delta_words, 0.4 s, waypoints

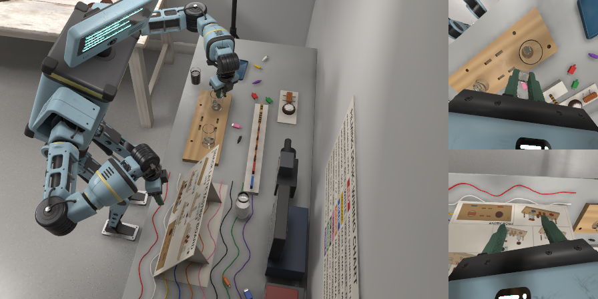R -190 1311 779, 13 99 1, -11 0 99, 72. L 20 1335 1278, -11 98 17, 84 0 55, 19. Base. Camera 1492, 2 80 59, 100 -2 0

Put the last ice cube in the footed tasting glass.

R right 0 L left 30 up 8 near 102 cw 2 close 3 B500500500
